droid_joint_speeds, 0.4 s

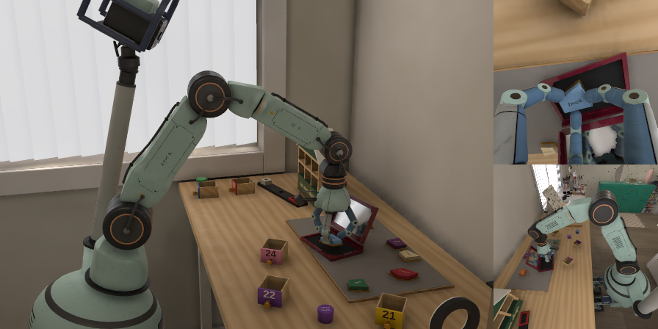R joints 6 15 93 1 59 -60, 501 -54 803, -1 -2 -100, 59 81 -2, 33, tips 0 -27 133, 21 11 132, -21 12 133. Torso joints 52. Base. Camera -23 -1342 1467, 21 93 -31, 97 -23 -1

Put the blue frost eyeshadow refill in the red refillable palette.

[0.03, -0.01, 0.04, 0.09, -0.06, -0.19, 0.87, 0.000, 0.000, 0.000, 0.000, 0.000, 0.000, 0.002, -0.003, 0.000, 0.000, 0.000, 0.000, 0.000]
